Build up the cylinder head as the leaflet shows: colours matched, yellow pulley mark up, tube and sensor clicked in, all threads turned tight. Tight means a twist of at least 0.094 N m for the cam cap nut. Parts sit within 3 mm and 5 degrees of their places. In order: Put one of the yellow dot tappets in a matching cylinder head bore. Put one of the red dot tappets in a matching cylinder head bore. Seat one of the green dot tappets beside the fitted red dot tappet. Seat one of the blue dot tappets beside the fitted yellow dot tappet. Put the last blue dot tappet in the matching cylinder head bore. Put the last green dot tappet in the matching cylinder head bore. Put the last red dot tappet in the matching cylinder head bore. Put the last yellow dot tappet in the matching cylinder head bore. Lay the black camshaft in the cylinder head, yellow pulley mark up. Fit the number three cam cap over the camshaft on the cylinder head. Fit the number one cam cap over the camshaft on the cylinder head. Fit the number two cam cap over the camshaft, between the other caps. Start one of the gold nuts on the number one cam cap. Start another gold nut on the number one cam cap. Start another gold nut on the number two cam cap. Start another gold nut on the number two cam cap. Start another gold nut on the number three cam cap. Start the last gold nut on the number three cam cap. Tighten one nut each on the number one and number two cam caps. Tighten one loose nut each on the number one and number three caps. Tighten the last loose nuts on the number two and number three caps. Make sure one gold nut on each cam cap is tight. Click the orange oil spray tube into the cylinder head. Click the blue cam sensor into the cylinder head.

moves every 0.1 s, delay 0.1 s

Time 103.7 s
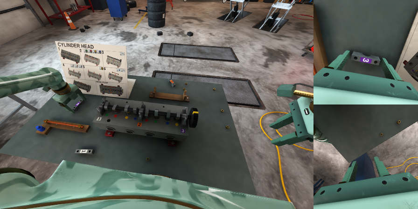C553 R593582278501600501547499588050e638535221 L381633342500600500529500596092e373547277

L500499500500501499460
L500500499500500500460
L500500499500500500490
L500498499500500500490
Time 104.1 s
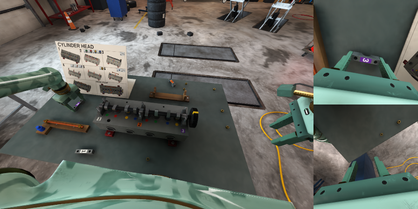C553 R593582278501600501547499588050e638535221 L381633342500600500530500596075e373547277

L502492499500500500490
L508484498
L521475495500499500500
L534470491
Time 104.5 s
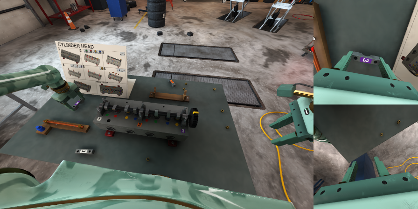C553 R593582278501600501547499588050e638535221 L383629341500600500530500596075e372546275

L542466490500499500500
L544466489500499500500
L544466489500498500500
L545465489e502489505
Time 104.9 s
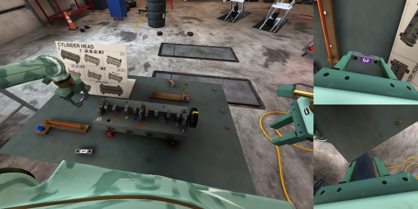C553 R593583278501600501547499588050e638535221 L400615337500600501528499596075e370542273

L545466489499499499500e505488510
L545466489499499499500e508488514
L545467488
L546467488499499500500
